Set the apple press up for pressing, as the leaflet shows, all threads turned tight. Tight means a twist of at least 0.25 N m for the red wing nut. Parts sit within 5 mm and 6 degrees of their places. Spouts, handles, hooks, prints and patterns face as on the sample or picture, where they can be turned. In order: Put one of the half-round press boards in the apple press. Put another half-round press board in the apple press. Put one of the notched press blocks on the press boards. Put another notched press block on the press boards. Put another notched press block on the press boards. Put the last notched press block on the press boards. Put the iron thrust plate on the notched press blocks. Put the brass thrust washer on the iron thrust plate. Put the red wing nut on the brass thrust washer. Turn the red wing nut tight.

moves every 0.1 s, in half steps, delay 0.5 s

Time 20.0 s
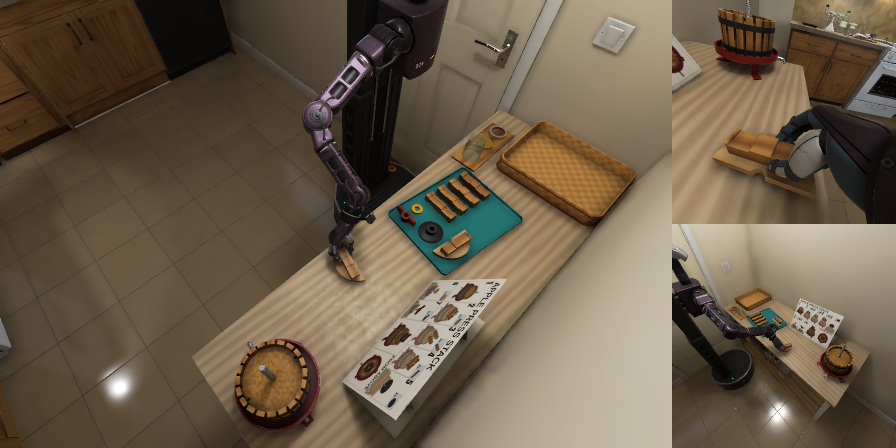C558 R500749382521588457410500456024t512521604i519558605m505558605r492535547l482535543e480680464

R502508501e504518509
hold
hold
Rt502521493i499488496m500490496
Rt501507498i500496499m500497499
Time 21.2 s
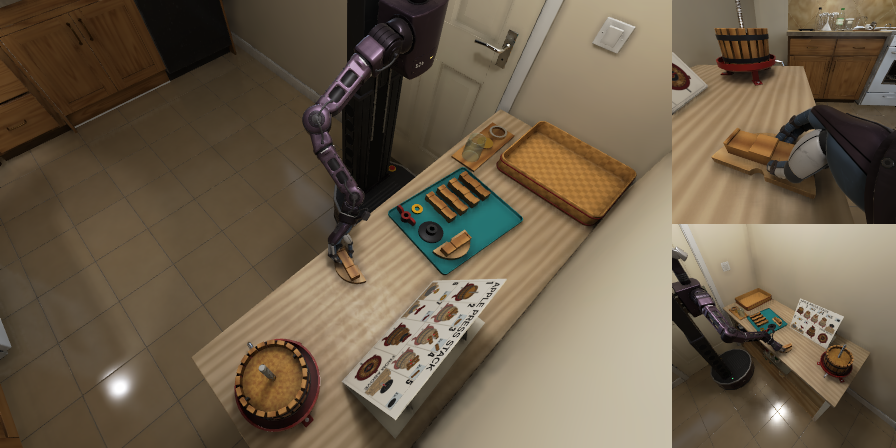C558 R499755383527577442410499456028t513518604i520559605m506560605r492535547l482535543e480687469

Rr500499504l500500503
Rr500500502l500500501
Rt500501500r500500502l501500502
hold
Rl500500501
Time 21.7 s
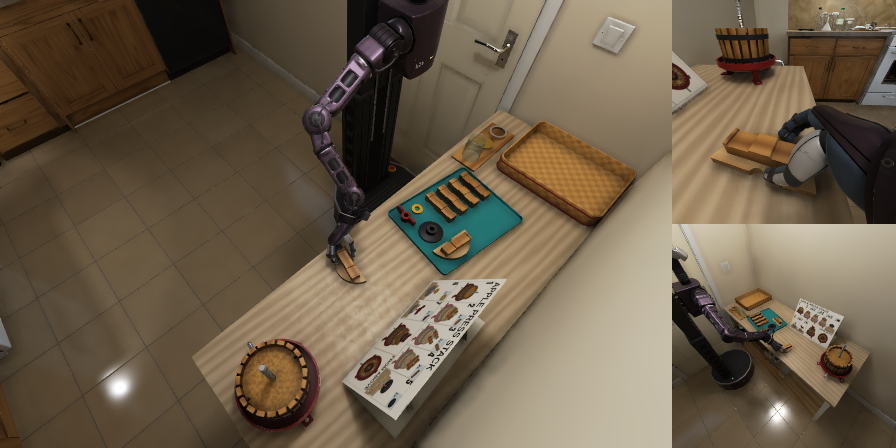C558 R500755383527576442410499456045t513510604i520568605m506568605r492534553l482533547e480687469

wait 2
R501486503e494494503
R501472503e490492506
R500458500e484484507
R500454500e485482506
R502460501e486482504
R502470501e491490504
R502484501
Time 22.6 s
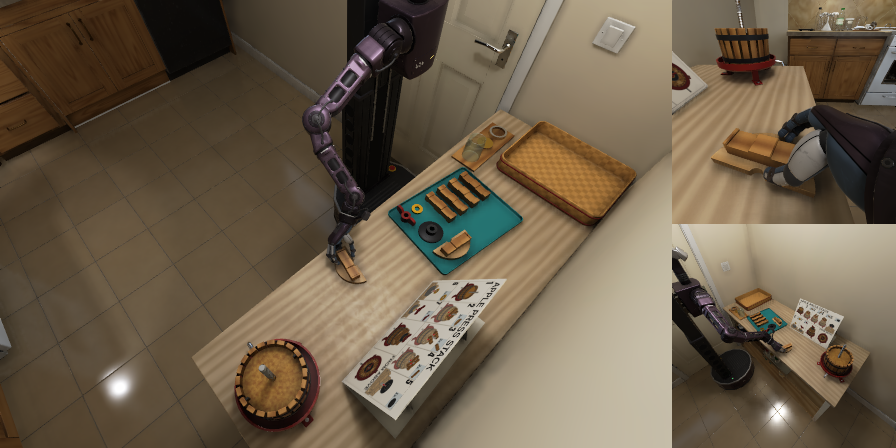C558 R500753383527576442410499456044t513511604i520568605m506568605r492534556l482533550e479686469

hold
hold
hold
B500496499
R502498501 B500489498
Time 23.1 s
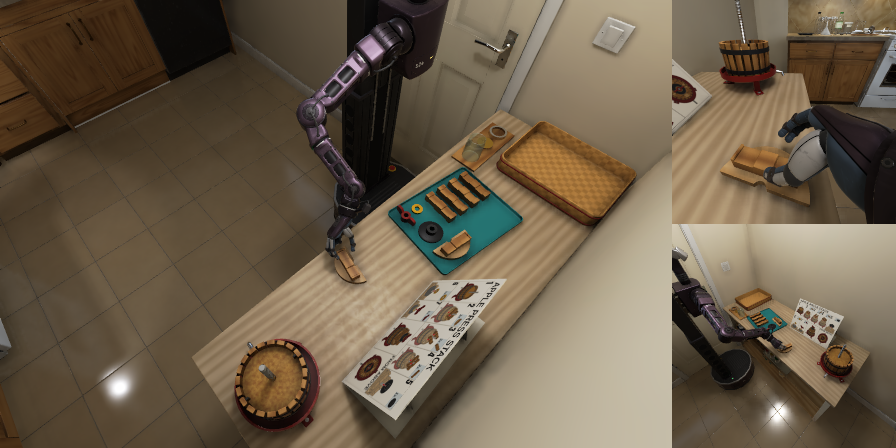C558 R499744383527577442410499456044t513511604i520568605m506568605r492534556l482533550e476682470

B501480496
B501472494
B501465492
B502459491
B502454490
B502450489
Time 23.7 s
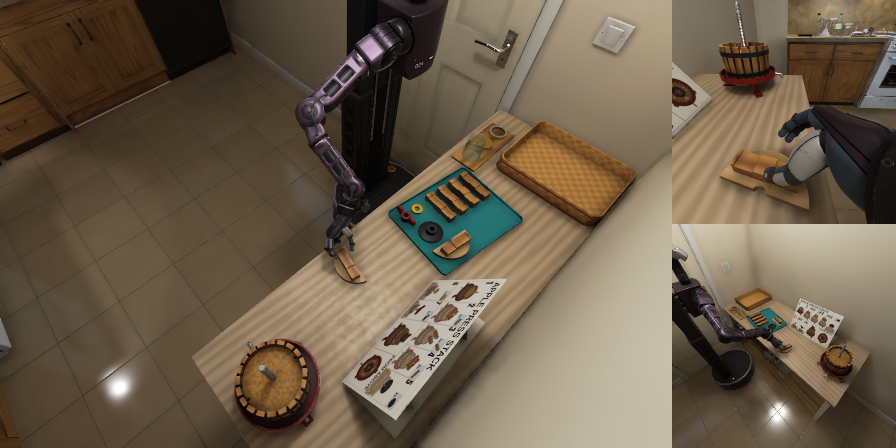C558 R497743382527576441410499457044t513511604i520568605m506568605r492534556l482533550e472683468

B502447489
B502444488
B502443488
B502442487
B501444488
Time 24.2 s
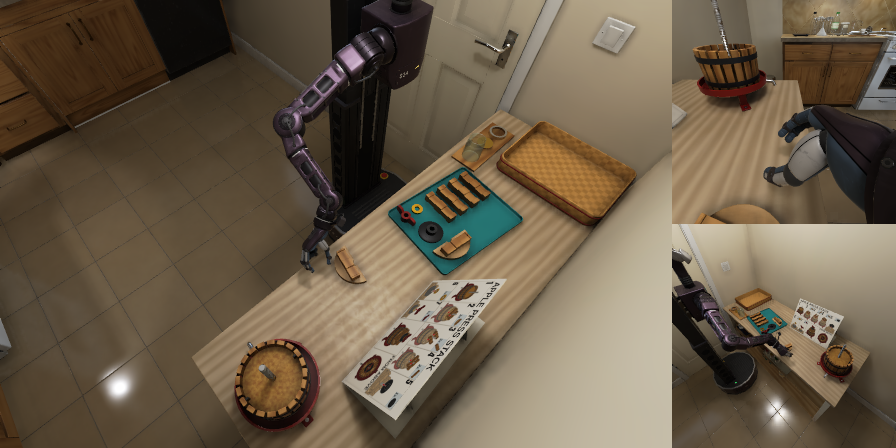C558 R475744368525577441408499460044t513511604i520568605m506568605r492534556l482533550e452682455

B501446489
B502450489
B502455490
B502459491
B501465493
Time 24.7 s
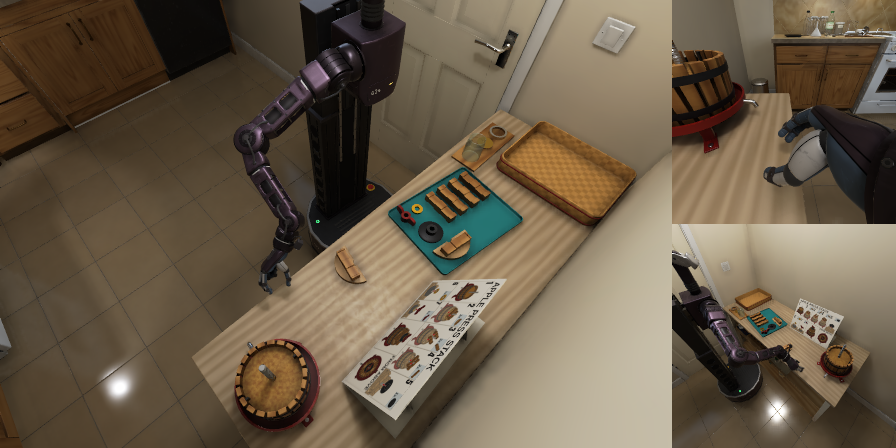C558 R443744351522577440407499464044t513511604i520568605m506568605r492534556l482533550e424682439

B501472494
B501480496
B501488497
hold
B501496499
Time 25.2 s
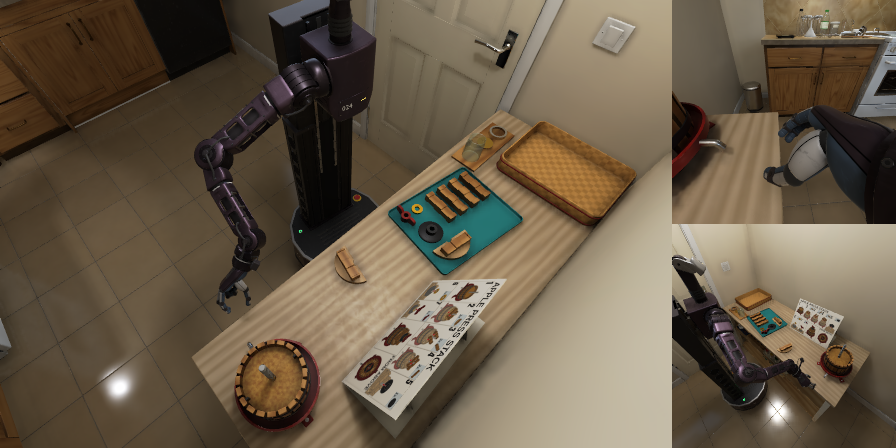C558 R417744338520577439405499468044t513511604i520568605m506568605r492534556l482533550e402682427

B502489498
B504480496
R495506496 B506472494
B508465492
B509459491
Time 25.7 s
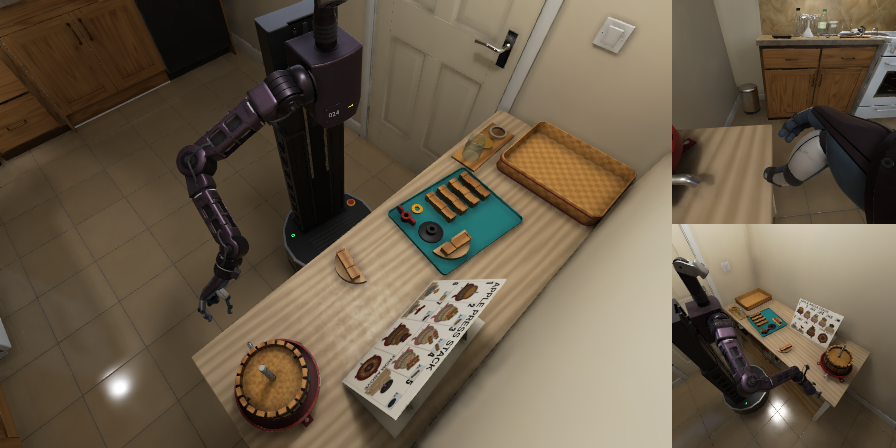C558 R409744334519577439405499469044t513511604i520568605m506568605r492534556l482533550e397682424

B510454490
B511450490
B511447489
B511445488
B512443487
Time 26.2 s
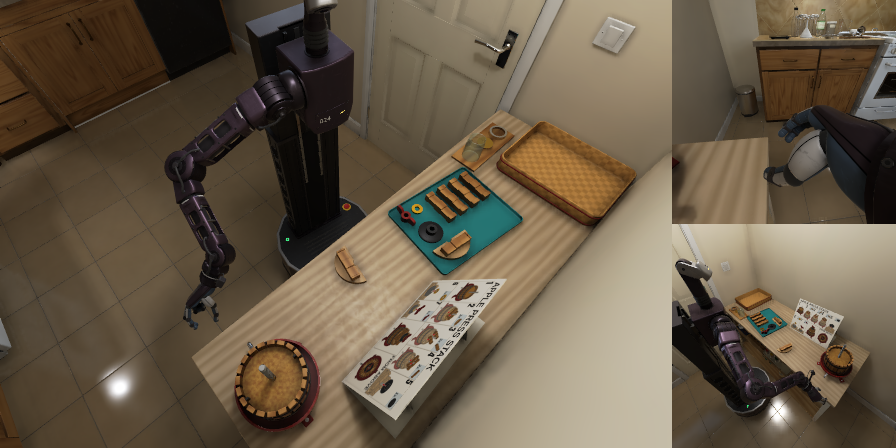C558 R395744326518576438404499471044t513511604i520568605m506568605r492534556l482533550e384683414

B513443488
B512443488
B511446489
B511450489
B510454490
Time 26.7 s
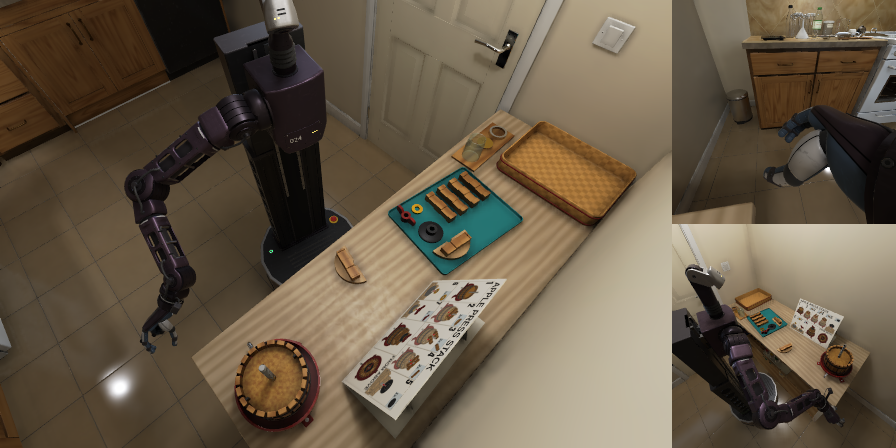C558 R364744307515576437403499475044t513511604i520568605m506568605r492534556l482533550e359683397

B509458491
B508464493
B507471494
B505479495
B503486497
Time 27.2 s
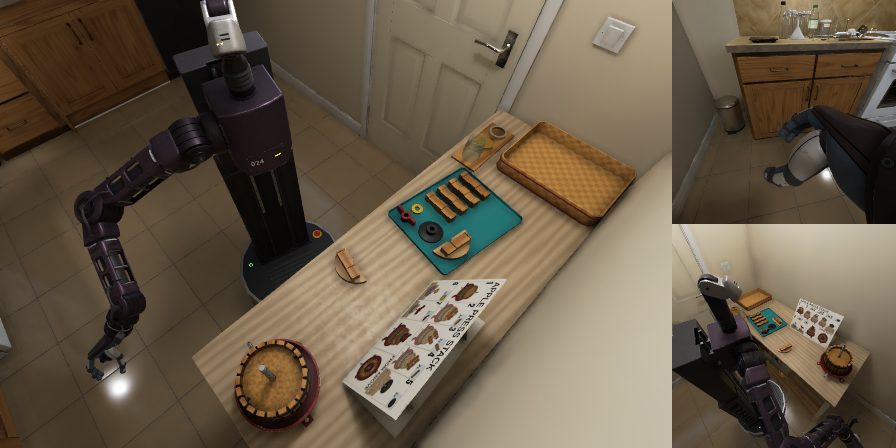C558 R337744292513577437402499479044t513511604i520568605m506568605r492534556l482533550e333682382

B501493499
hold
hold
hold
hold
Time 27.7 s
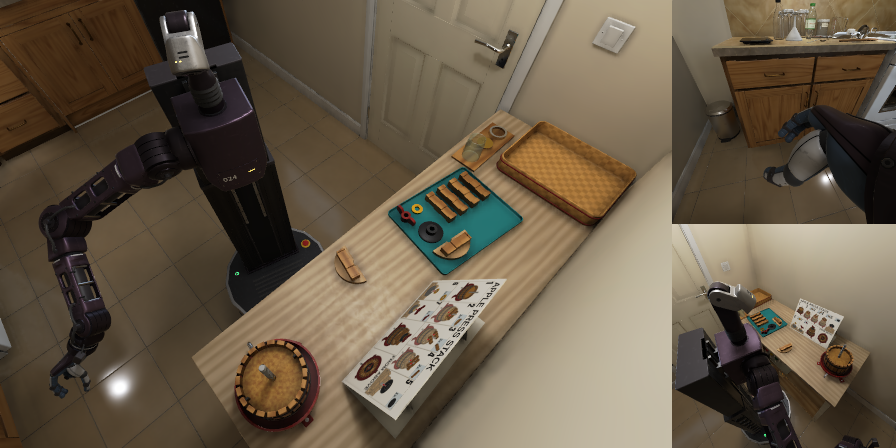C558 R321744284511577437402499482044t513511604i520568605m506568605r492534556l482533550e320682374

hold
Re505522512
Re514550526
Re523568534
R502498500e531572532
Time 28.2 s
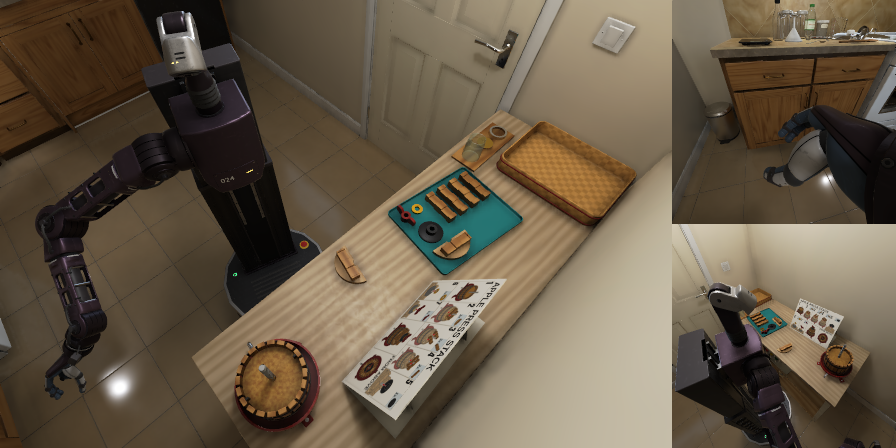C558 R320743284511576436402499482044t513511604i520568605m506568605r492534556l482533550e320682374

Re539572528
Re546570521
Re552566516
Re537544509
hold
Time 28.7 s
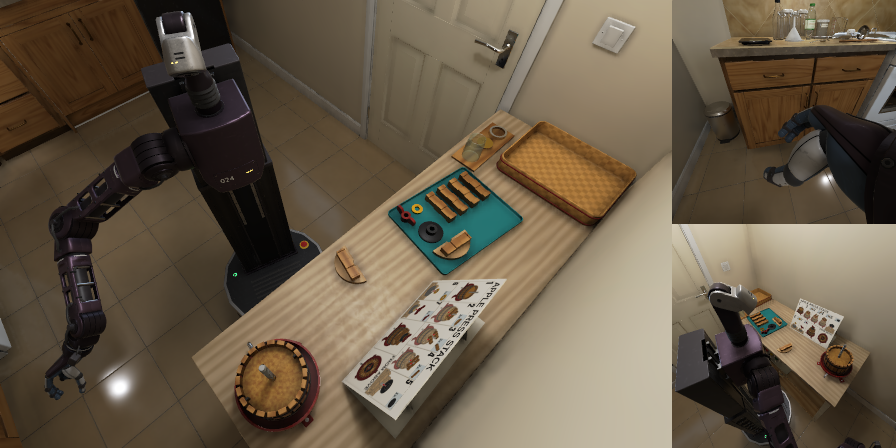C558 R320744284511577437402499482044t513511604i520568605m506568605r492534556l482533550e324695380

R502500500
hold
hold
R519498509500494500500
R537496519500488500500
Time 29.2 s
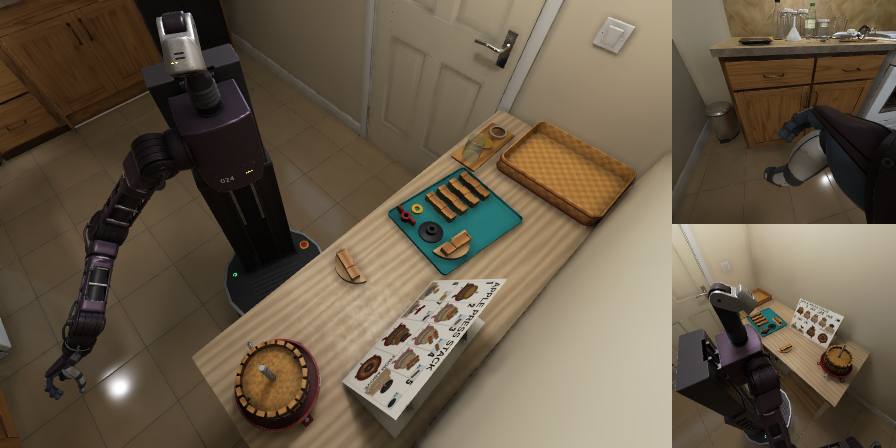C558 R320743284511577437402499482044t513511604i520568605m506568605r492534556l482533550e334708384

R559496530502480500500
R577494539502472500500
R599494548504462501500e481490545
R613492554504452501500e475480543
R622492558503444503500e472474539
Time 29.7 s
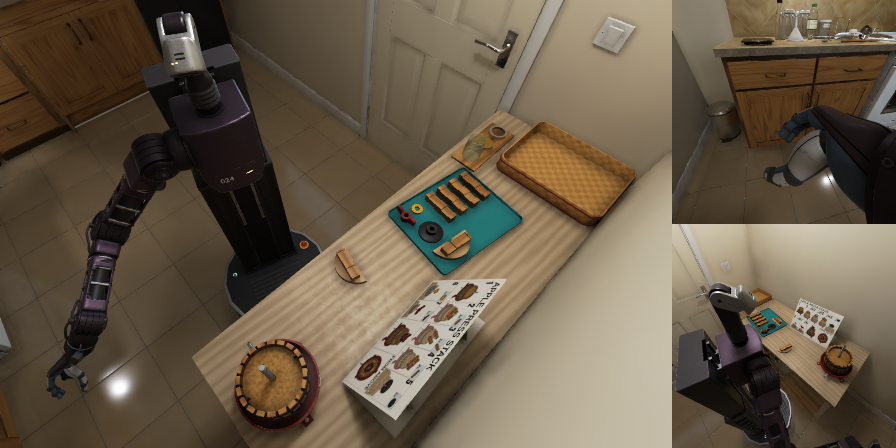C558 R323743285514577437403499478044t513511604i520568605m506568605r492534556l482533550e333708386

R626492559503440503500e471468528
R626490557504436501500e469462511
R626492557504432501500e468458495
R626492557503430503500e469454476
R626492557503428505500e471452456
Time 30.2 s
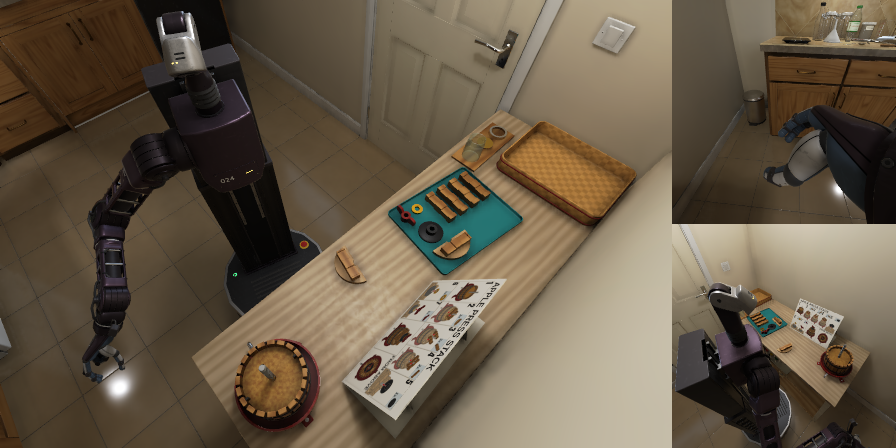C558 R350742298533579448417498444044t513511604i520568605m506568605r492534556l482533550e329705397

R627492555503428505500e478452437
R623492552503428505500e490458422
R623492552503426505500e503464410
R621492552501426504500e516476407
R619492551499428506500
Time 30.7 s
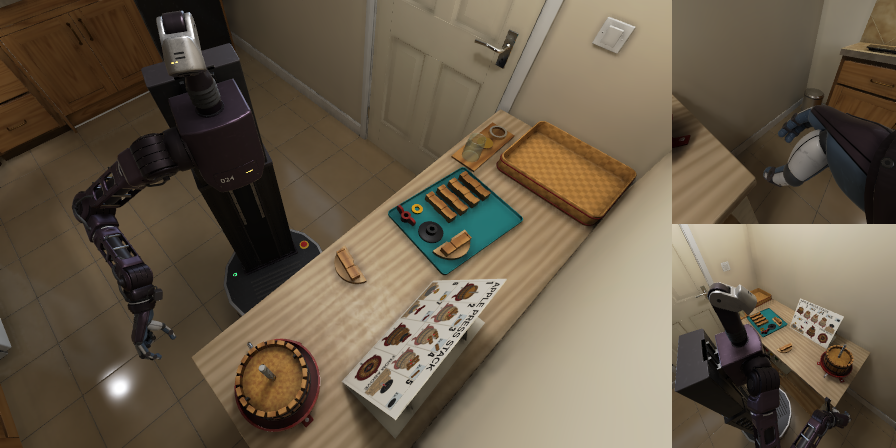C558 R383739314554581477463498407044t513511604i520568605m506568605r492534556l482533550e322695395

R617492551499428506500
R621490552499426506500
R623490552499428504500
R627492555497432503500
R630492558497434503500
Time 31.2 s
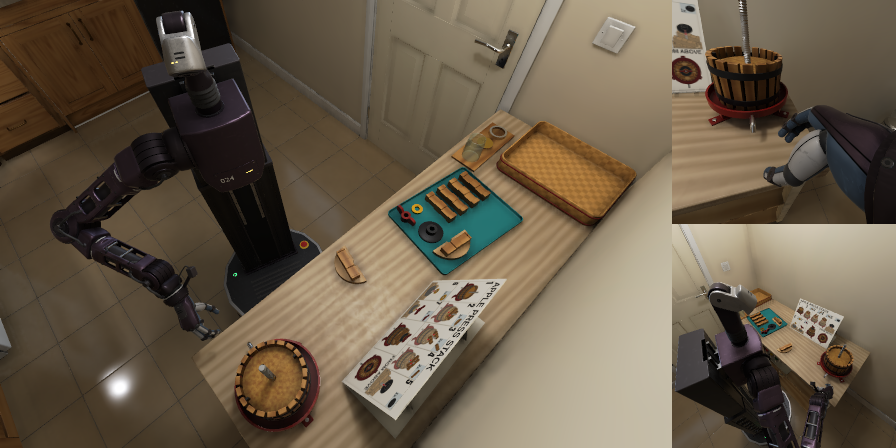C558 R414738329552584513526499403044t513511604i520568605m506568605r492534556l482533550e324690374

R634490559495434503500
R634490561495434503500
R632492560495434503500
R626494559496434501500
R613496552496440501500
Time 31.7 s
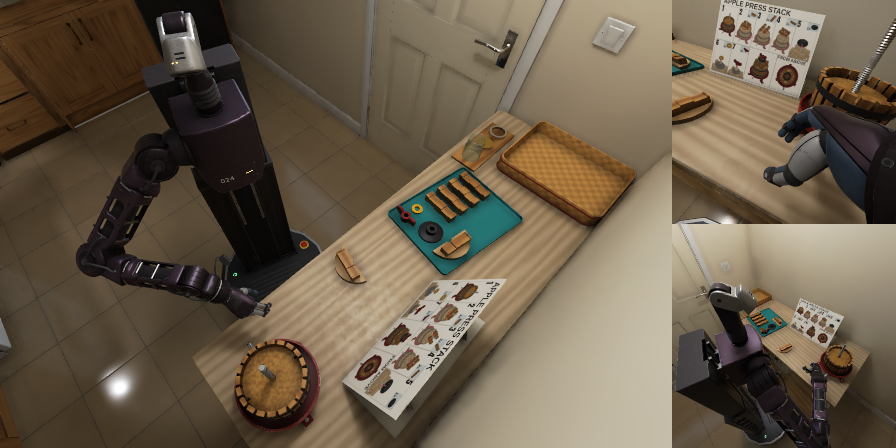C558 R446736345532586539578500437044t513511604i520568605m506568605r492534556l482533550e348701355

R592496545496450499500
R572496536496460499500
R559500530496470499500
R568506533496472499500
R579514539496468499500
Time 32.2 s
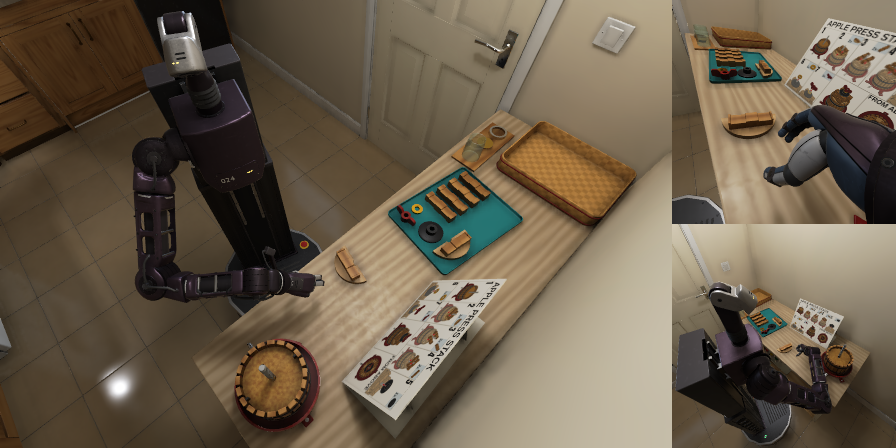C558 R478735360504589546600500491044t513511604i520568605m506568605r492534556l482533550e387704344

R575530538496464499500
R559540530496464499500e593472532
R533542518496472499500e565472520
R513534505497484497500e533480508
R500520500
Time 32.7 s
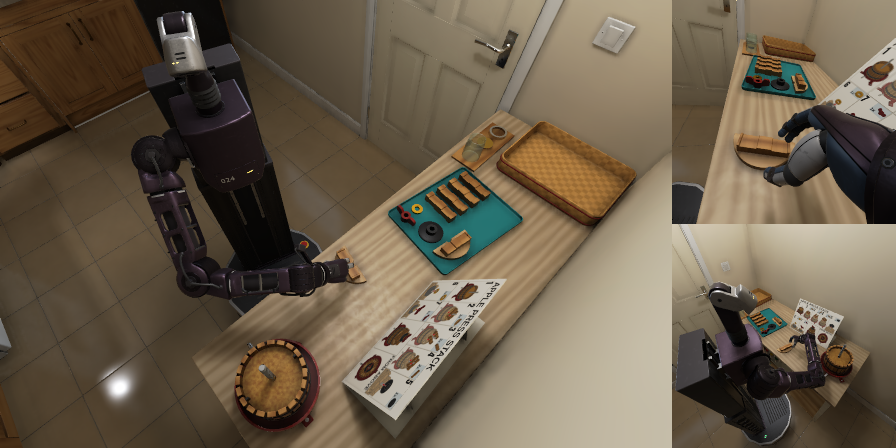C558 R496736369489590543597500524044t513511604i520568605m506568605r492534556l482533550e413701347

R498506500500498500500
hold
hold
hold
hold
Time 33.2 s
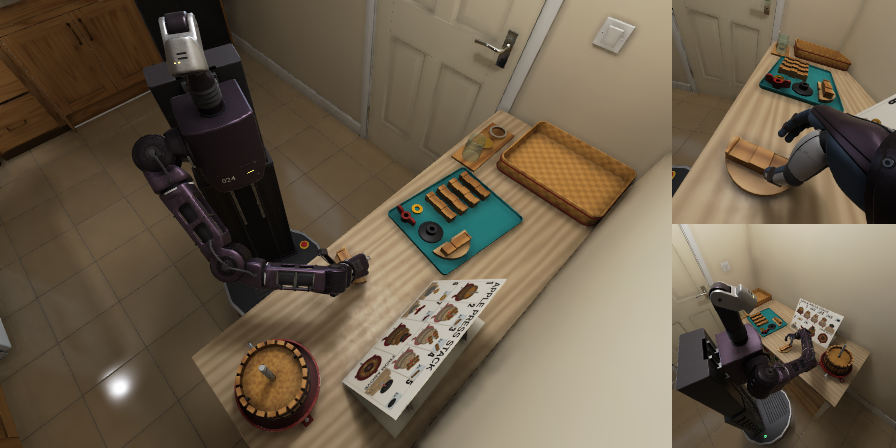C558 R505745373482591538590500544044t513511604i520568605m506568605r492534556l482533550e428696352

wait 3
R500520502
R500538502500498500500e510500509
R501542504e514496510
R503538503e514496511
R501532502
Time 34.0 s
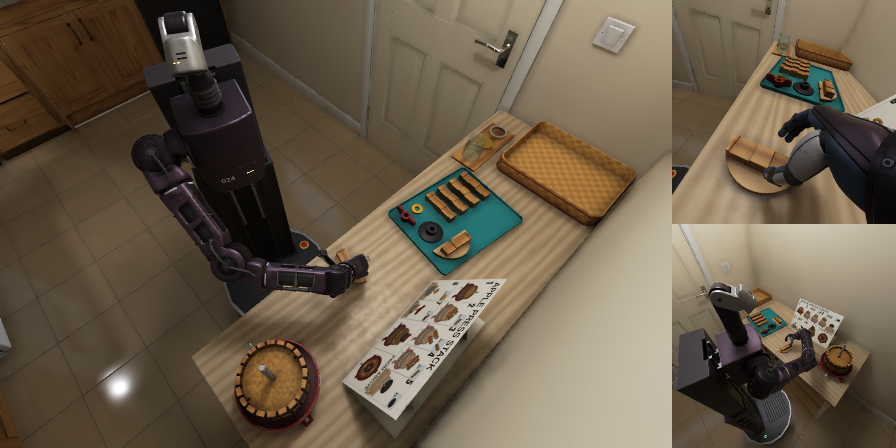C558 R504745373481590538590500544044t513511604i520568605m506568605r492534556l482533550e428696352

R500524502
R499512504
R500504502498500500500
Rm499500501
hold
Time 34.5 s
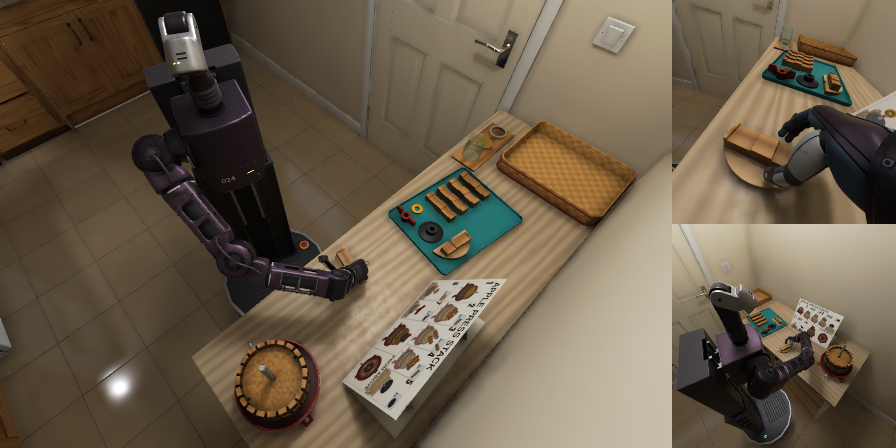C558 R504754373481590538589500545044t513511604i520568605m506568605r492534556l482533550e431696355

hold
Rt500512500i500488500m500489501
Rm500488500
Rt500511500i500488500m500488500
Rt500503500i500497500m499494500
Rt500505499i500497499m499498499
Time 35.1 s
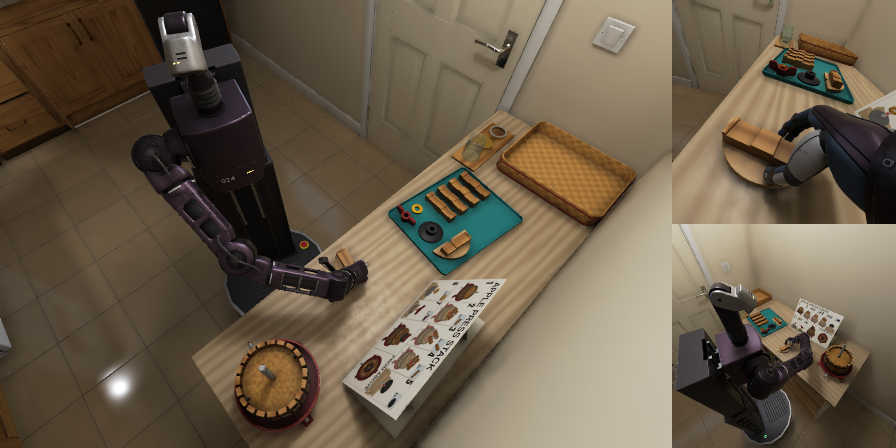C558 R505756373481591538589500545044t513511604i520568605m505567605r492534555l482533550e432696356

Rt501517495i499491497m499493497r500500498l500500499
Rt503527491i498486496m499488495l501500498
Rt503529489i498485495m499486495r500500497
Ri498484495m499485495l501500498
Ri498483495r500500498l500500498
Rt503528489r500500498
Rr500500498l500500498
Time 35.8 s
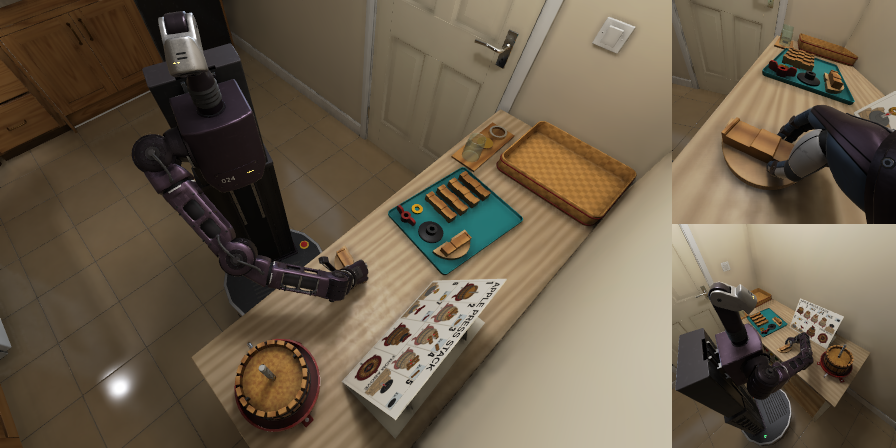C558 R505756373481591538589500545025t513521604i520558605m505558605r492534554l482533549e432697356

hold
R498500500r499500498l500501498
R498484500
R500462500t503529489r500500498
R498434500500504500500t502521493i499488496m500490496r500501498l500501499
R492410492500508500500m500491497
R475394474502518500500t502524492i498487496m500489496l500501499e446456432
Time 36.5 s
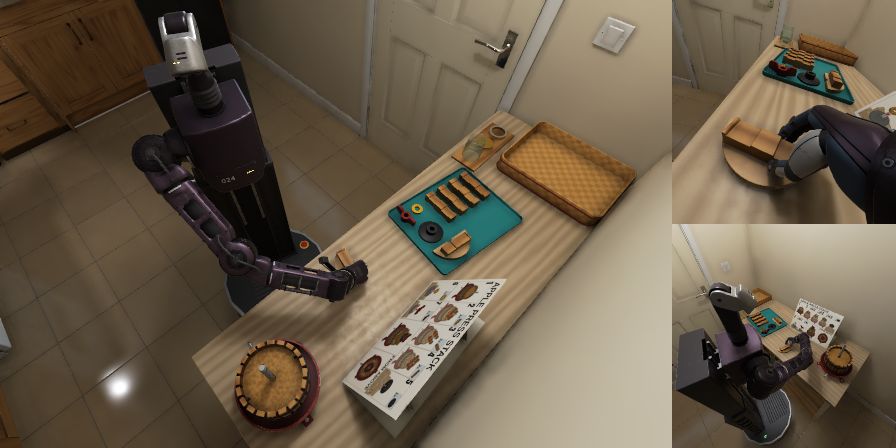C558 R505756373481591538589500545024t512521604i520557605m505558605r492534550l482533545e431697356

R459388455502526500500t503527490i498486495m500488495r500501499e425450425
R441394437502532500500t504530489i498484495m500487495e409450427
R431402426504536501500r500501499e400452437
R428406421504538501500e393452450
R428408421502540500500e396450461
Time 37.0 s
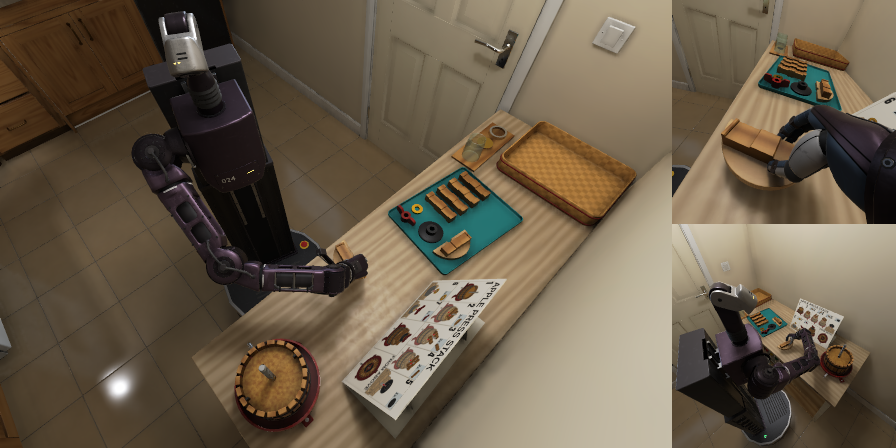C558 R502738370484591539592500539025t512520604i520557605m505557605r492535548l482535543e423690344

R432414424502538500500e406450471
R438422432504536501500
R451438447502532500500
R462450460502526500500
R466456463502522500500
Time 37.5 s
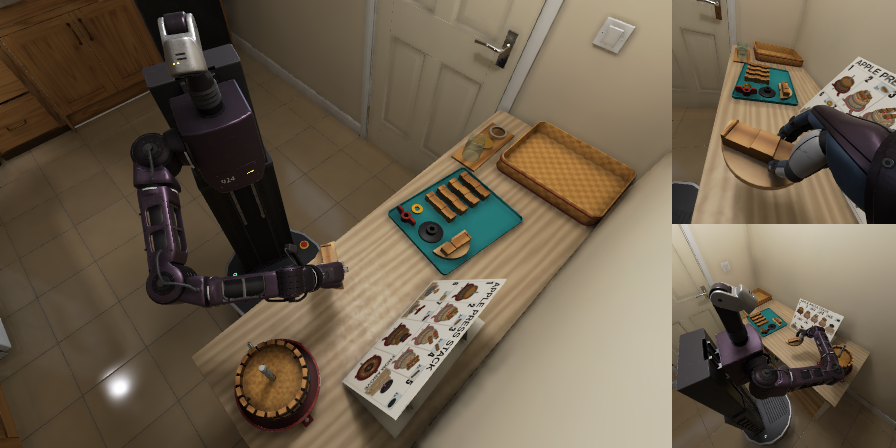C558 R485712351498590543600500507024t512520604i520557605m506557605r492536547l482535543e397677329

R461456456502524500500
R445452439500532500500
R432450424500538500500
R425458418502538500500
R430472424502534500500e432478517
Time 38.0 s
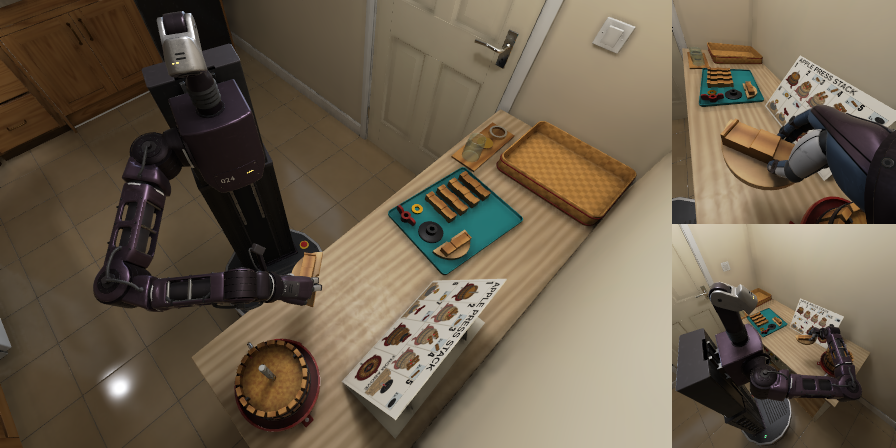C558 R473696336510589544598500479024t512520604i520557605m506557605r492536547l482535543e380668326

R443486437500528500500
R454494450500522500500
R456502450500520500500
R451514445500522500500
R446538442500526500500
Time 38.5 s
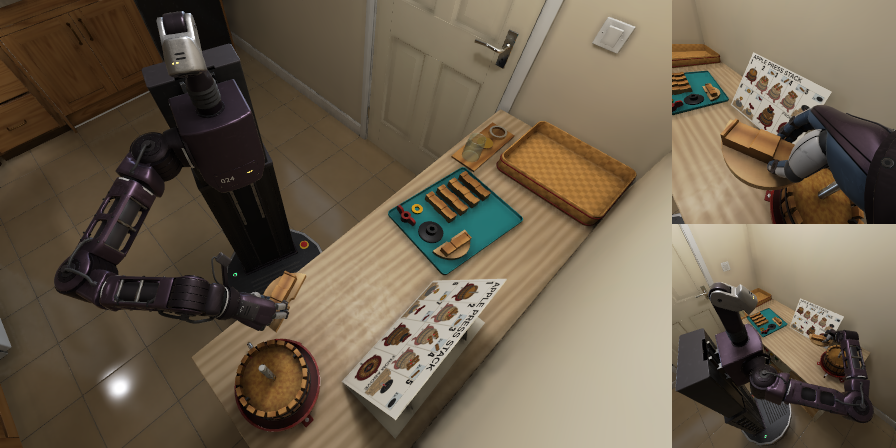C558 R456685317523589540586500450024t512520604i520557605m506557605r492536547l482535543e363661329

R450558449500526498500
R465572465500520500500
R482576481500512500500
R495564495
R500544500t505530489
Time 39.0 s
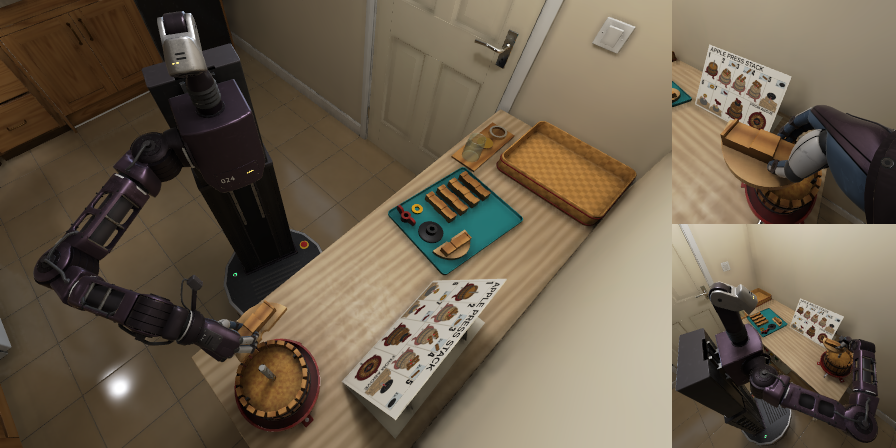C558 R443688302532589534574500432024t512520604i520557605m506557605r492536547l482535543e353662333

R501520502
hold
hold
hold
hold
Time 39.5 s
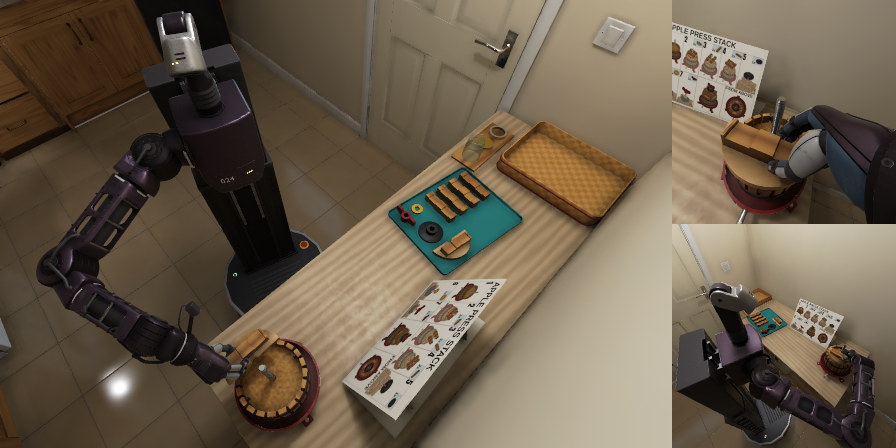C558 R438706296535588531567500425024t513520604i520557605m506557605r492536547l482535543e350668335

hold
R503496505
hold
hold
hold
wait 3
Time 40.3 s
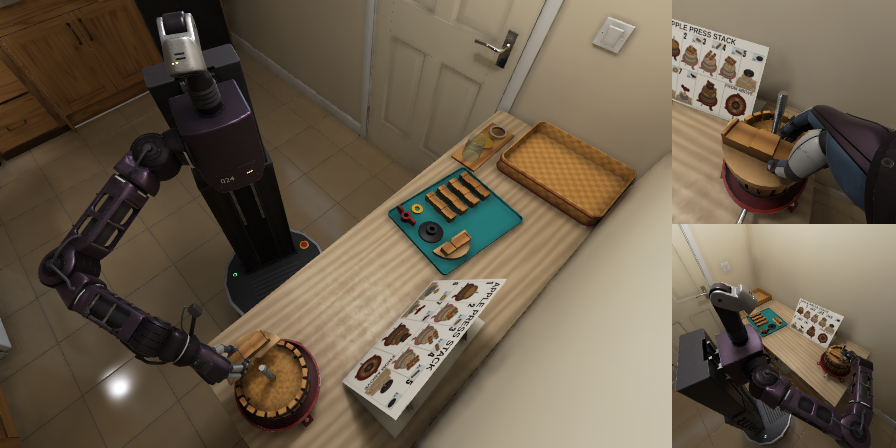C558 R438706296535588531566500425024t513520604i520557605m506557605r492536547l482535543e350669335

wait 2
R512506495502500507500e519494488
R524516485507500514500
R534524477510500517500
R534528477510500517500
R522524487507500514500
R509520496
R502518500
R501518502
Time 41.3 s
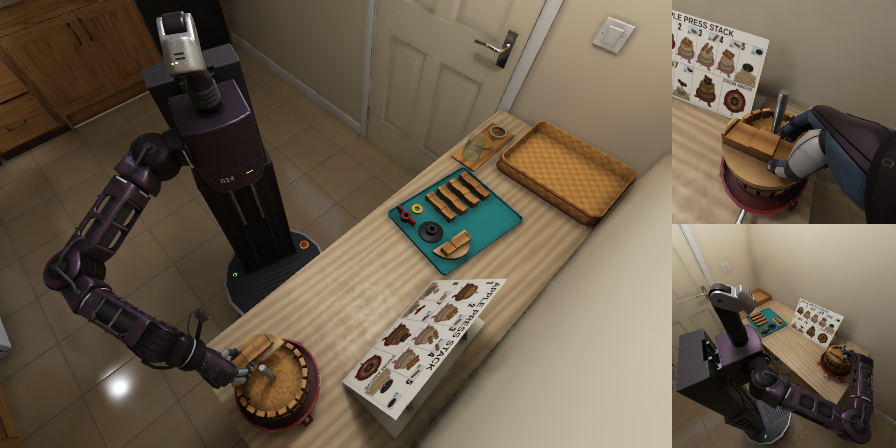C558 R442709293528589535566508426024t513520604i520557605m506557605r492536547l482535543e357668332

R504516501499500498500
R504514499495500497500
R502516500491500494500
R499516504488500491500
R496516507487500487500
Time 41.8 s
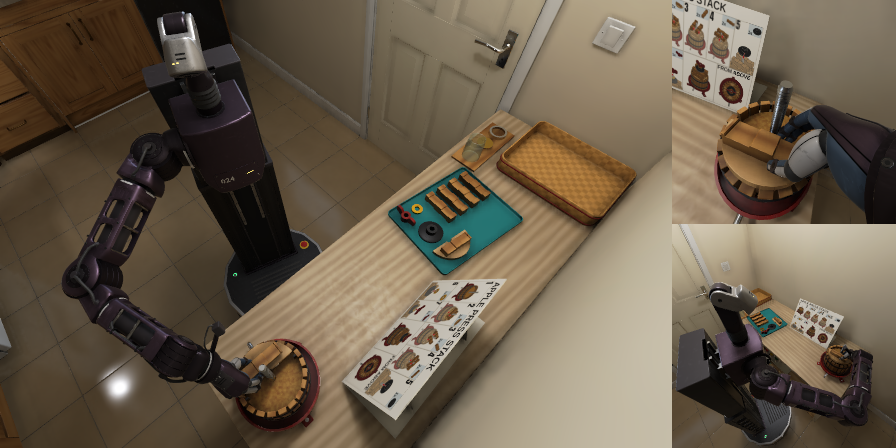C558 R445716291523590538566515426024t513520604i520557605m506557605r492536547l482535543e364670330

R496518507487500487500
R499510506
hold
hold
hold
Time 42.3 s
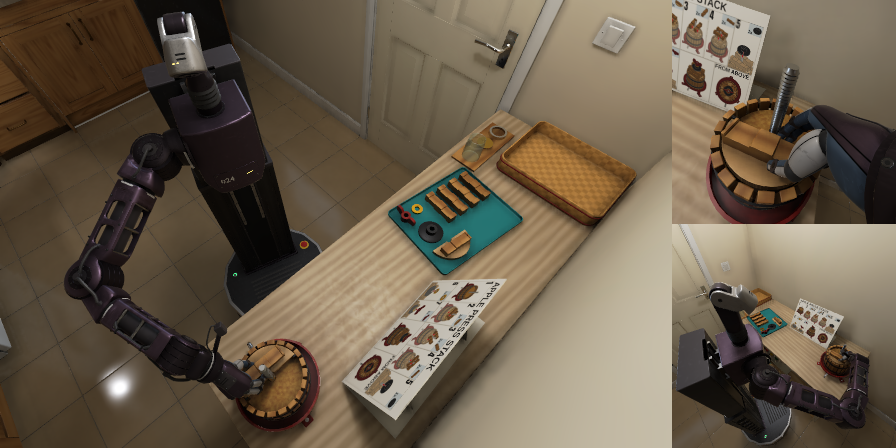C558 R445721291530590530566503425024t513520604i520557605m506557605r492536547l482535543e361674332

R501500502t502516496i499492498m499493498
Rt499500500i500499500m500499500
Rt500498500i500502500m500502500
R501498502t500496500i500504500m500504500
Rt500495500i500507500m500507500r500500501l500500501
Ri500505500m500506500r500497503l500500503
Rt500498500m500503500r500498505l500499503
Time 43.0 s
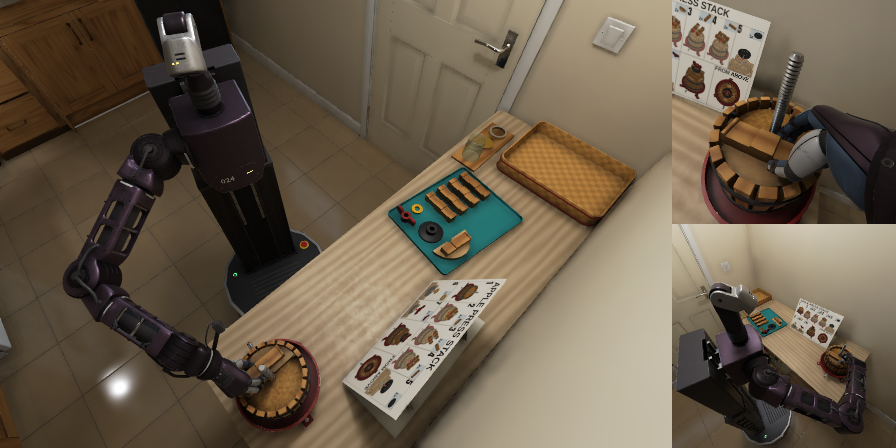C558 R445722291532590528566500425026t513519605i520557606m506558605r492536547l482535543e359675333

R501490502i500502500r500499503l501498505
R501474502t500501500m499499500r500500502
R501452502r500500502l500499502
R503430503l500500501
R503412503r500500502l500500501e494458492
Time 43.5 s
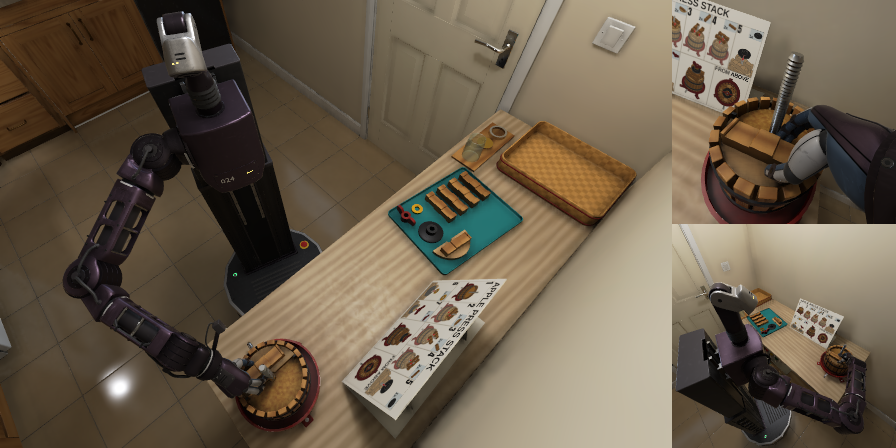C558 R445722291532590528566500425038t513514605i520563606m506565605r492534550l482535545e359675333

R501396502r500500502e494450492
R501396502l500500501
R501408504r500500502
R501428504
R501450502
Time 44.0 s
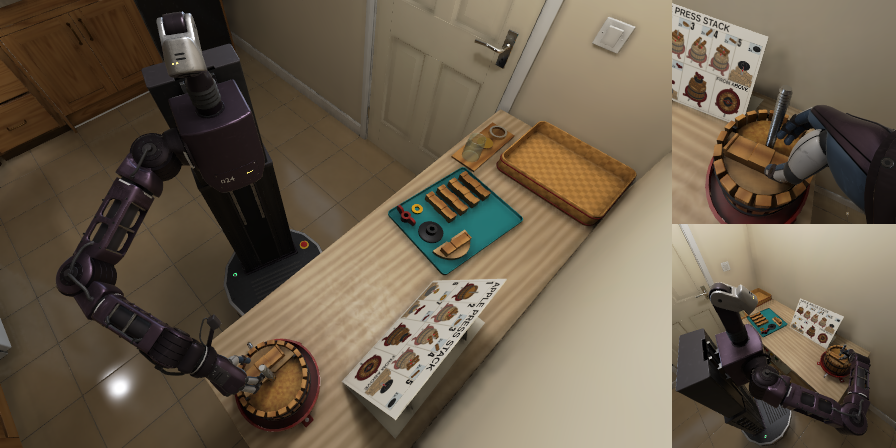C558 R445708291532590528566500425036t513515605i520563605m505564605r492534553l482533549e358669331

R502470500
R501488502i500499500
R501496502
hold
hold
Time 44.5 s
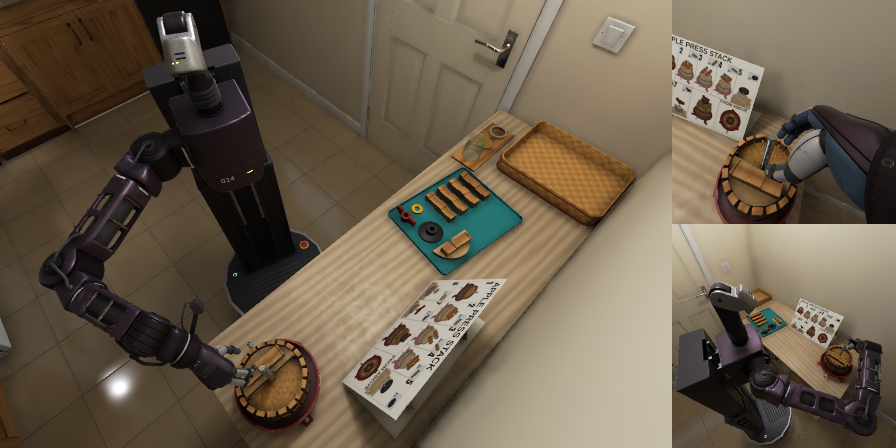C558 R445687291532591528566500425037t513515605i520564606m505564605r492534555l482533550e358660330

hold
hold
hold
R501500502
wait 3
B500502503
B500508514
B499516528
B498524542
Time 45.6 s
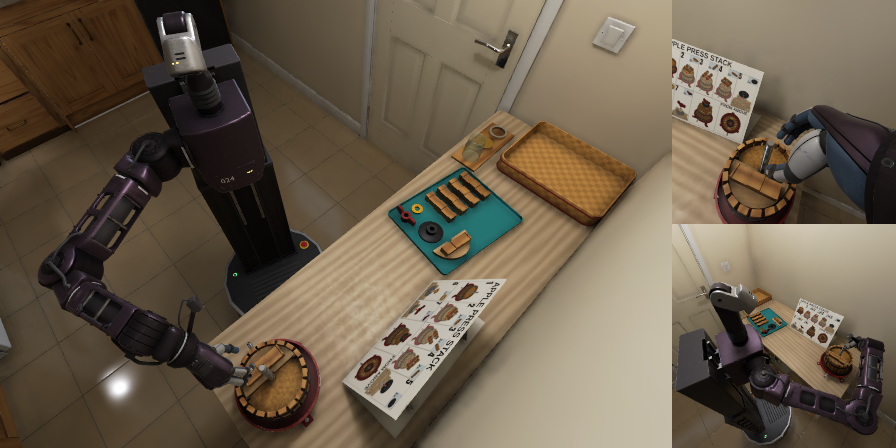C558 R445685291532590528566500425036t513515605i520563606m505564605r492534556l482533550e359660330

B498531554
B498536563
B497539568
R497500503 B496540571
B496540571
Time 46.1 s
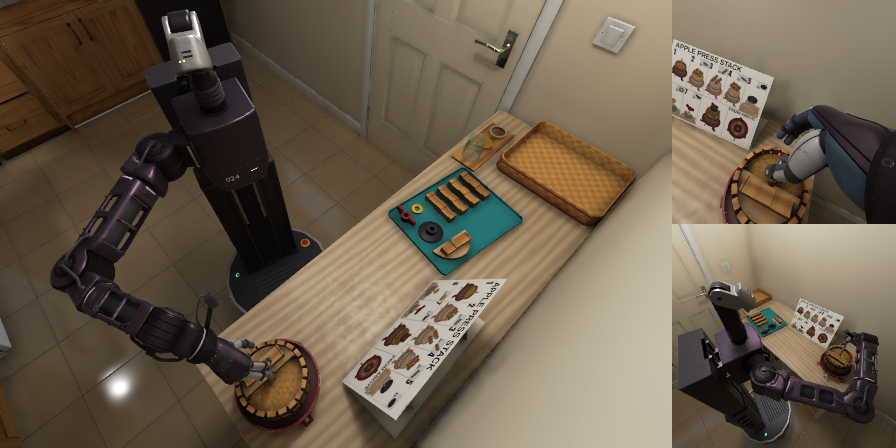C558 R461686296530590531572500431036t513515605i520563606m505564605r492534556l482533550e373660329

B497538568
B497535561
B498529552
B499522539
B499514525
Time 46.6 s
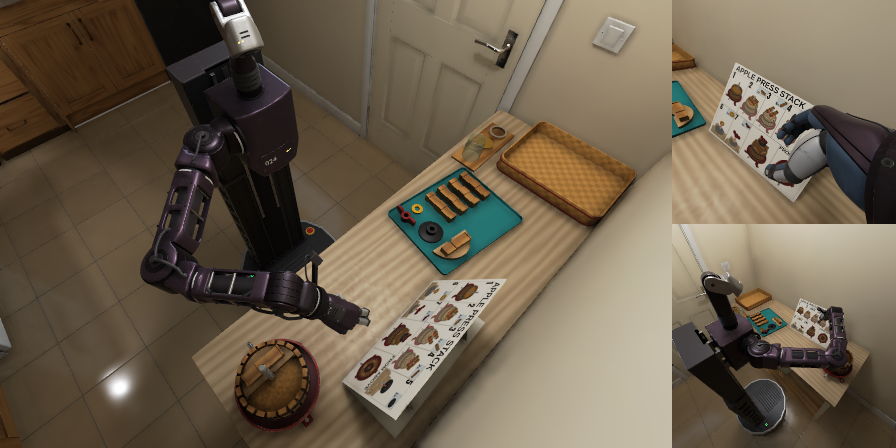C558 R517686329520590538589500454036t513515605i520563606m505564605r492534556l482533550e418660334

B499506511
hold
hold
hold
hold
